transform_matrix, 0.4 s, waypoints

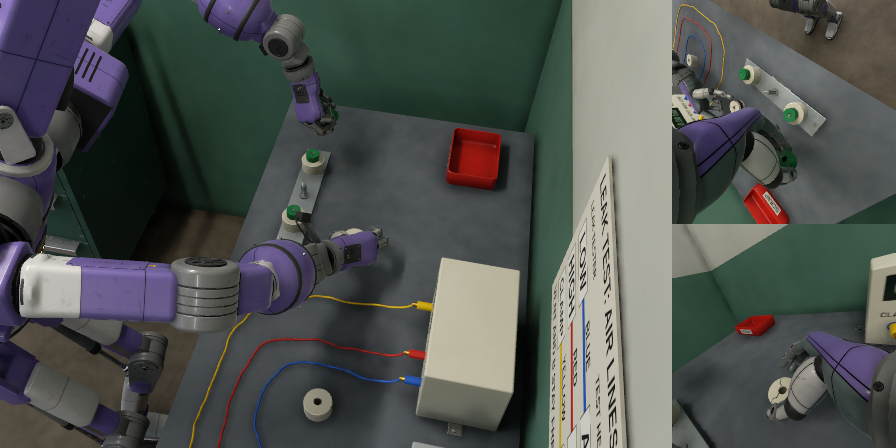R 573 192 846, -9 75 -65, 99 11 0, 57, tips 15 10 124, 24 82 125, 6 83 125, -10 40 66. L 503 458 927, 56 45 -70, 8 80 59, 22, tips 16 -28 124, 23 -64 126, 7 -65 125, -10 -43 56. Base. Camera 590 -684 1937, -4 64 -77, 100 7 0
right matrix: -0.073 0.994 -0.086 0.573 0.646 0.113 0.755 0.192 0.760 -0.001 -0.650 0.846; gripper: 0.057; thumb: 0.015 0.010 0.124; index: 0.024 0.082 0.125; middle: 0.006 0.083 0.125; ring: -0.010 0.040 0.066
left matrix: -0.827 0.079 0.557 0.503 0.383 0.805 0.454 0.458 -0.412 0.588 -0.696 0.927; gripper: 0.022; thumb: 0.016 -0.028 0.124; index: 0.023 -0.064 0.126; middle: 0.007 -0.065 0.125; ring: -0.010 -0.043 0.056
base: 0.000 0.000 0.000

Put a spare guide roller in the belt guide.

right matrix: -0.030 0.999 -0.034 0.561 0.650 0.045 0.758 0.122 0.759 0.001 -0.651 0.880; index: 0.024 0.083 0.125; ring: -0.010 0.041 0.066
left matrix: -0.827 0.079 0.557 0.503 0.383 0.805 0.454 0.457 -0.412 0.588 -0.696 0.927; gripper: 0.006; thumb: 0.018 -0.047 0.118; index: 0.021 -0.053 0.122; middle: 0.006 -0.056 0.122
